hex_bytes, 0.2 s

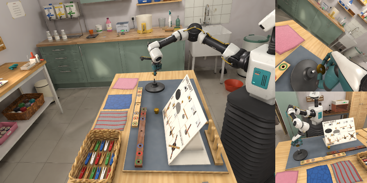R 72 631 1290, -3 100 1, 8 0 100, 17, tips 16 25 107, 17 68 107, 6 45 63, -11 43 56, -22 42 51. Base. Camera 770, -5 51 86, 100 10 0

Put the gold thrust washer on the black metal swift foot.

8218198DE7FB80976AFA8800800800800800800800800800800800800800800800800800800
